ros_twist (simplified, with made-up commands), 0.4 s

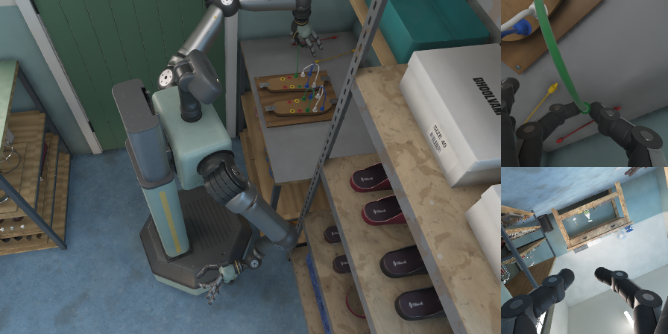R -79 -311 413, -99 9 -7, -11 -95 30, 22, tips 0 -21 145, 23 103 129, 0 19 147, -23 103 129. L 687 347 899, 21 10 -97, -54 84 -3, 6, tips 0 13 144, 23 -78 145, 0 -10 146, -23 -86 141. Base. Camera -166 -825 2089, 26 47 -84, 91 -42 4

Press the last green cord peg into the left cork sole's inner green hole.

right_twist: {linear: {x: 0.000, y: 0.000, z: 0.000}, angular: {x: 0.00, y: 0.00, z: 0.00}}
right_gripper: {position: 0.022}
right_thumb: {thumb_x: 0.000, thumb_y: 0.000, thumb_z: 0.000}
right_index: {index_x: 0.000, index_y: 0.000, index_z: 0.000}
right_middle: {middle_x: 0.000, middle_y: 0.000, middle_z: 0.000}
right_ring: {ring_x: 0.000, ring_y: 0.000, ring_z: 0.000}
left_twist: {linear: {x: 0.000, y: -0.085, z: 0.084}, angular: {x: 0.27, y: -0.07, z: -1.37}}
left_gripper: {position: 0.000}
left_thumb: {thumb_x: 0.000, thumb_y: 0.001, thumb_z: 0.002}
left_index: {index_x: 0.000, index_y: 0.000, index_z: 0.000}
left_middle: {middle_x: 0.000, middle_y: 0.000, middle_z: 0.000}
left_ring: {ring_x: 0.000, ring_y: 0.011, ring_z: 0.006}
cmd_vel: {linear: {x: 0.000, y: 0.000}, angular: {z: 0.000}}
